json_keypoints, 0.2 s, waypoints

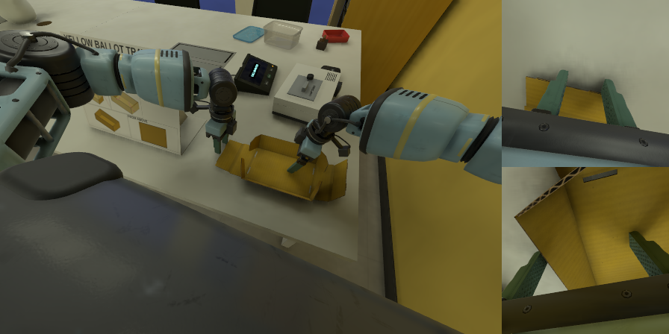R 566 22 768, 2 28 -96, -100 -6 -3, 107. L 505 272 771, -13 10 -99, 99 4 -13, 44. Camera 198 28 1228, 49 21 -85, 40 -92 0
{"right": {"points": [563.6, -11.9, 882.8, 629.0, 25.2, 769.8, 502.4, 18.2, 765.4]}, "left": {"points": [520.9, 261.0, 889.3, 536.7, 273.8, 766.8, 473.2, 271.2, 775.1]}}

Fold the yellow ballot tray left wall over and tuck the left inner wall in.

{"right": {"points": [560.2, -12.0, 871.1, 629.1, 24.6, 759.9, 502.4, 17.8, 751.8]}, "left": {"points": [524.8, 261.5, 897.5, 538.3, 266.3, 774.1, 474.9, 268.1, 783.9]}}
